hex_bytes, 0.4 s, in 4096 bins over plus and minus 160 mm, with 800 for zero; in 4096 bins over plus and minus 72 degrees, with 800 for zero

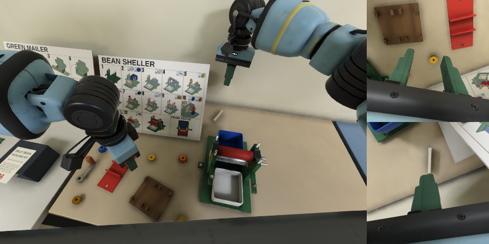R 161 335 470, -5 99 -11, -92 0 40, 0. L -151 384 186, -2 100 1, -67 -2 74, 43. Base. Head -3 50. Camera 1346, 0 77 64, 100 0 0

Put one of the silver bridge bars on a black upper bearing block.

8677E39017029B0BB56808008008008008008009B6800800800800800
